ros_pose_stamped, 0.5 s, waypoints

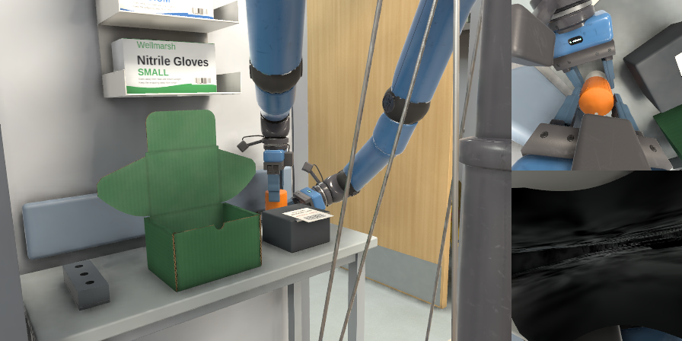R 538 -130 25, 33 88 -34, -94 35 0, 56. L 538 -128 85, 0 0 -100, -68 73 0, 58. Base. Camera -328 538 333, 81 -56 -16, -57 -82 -3
right_pose: {position: {x: 0.5380, y: -0.1300, z: 0.0251}, orientation: {x: -0.466, y: 0.673, z: 0.325, w: 0.474}}
right_gripper: {position: 0.0555}
left_pose: {position: {x: 0.5379, y: -0.1283, z: 0.0852}, orientation: {x: -0.366, y: 0.930, z: 0.001, w: 0.002}}
left_gripper: {position: 0.0575}
base: {forward: 0.0000, left: 0.0000, turn_left: 0.000}

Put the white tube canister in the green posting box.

right_pose: {position: {x: 0.5378, y: -0.1299, z: 0.0251}, orientation: {x: -0.468, y: 0.673, z: 0.327, w: 0.470}}
right_gripper: {position: 0.0765}
left_pose: {position: {x: 0.5377, y: -0.1280, z: 0.0858}, orientation: {x: -0.360, y: 0.933, z: 0.004, w: 0.001}}
left_gripper: {position: 0.0469}
base: {forward: 0.0000, left: -0.0001, turn_left: 0.000}
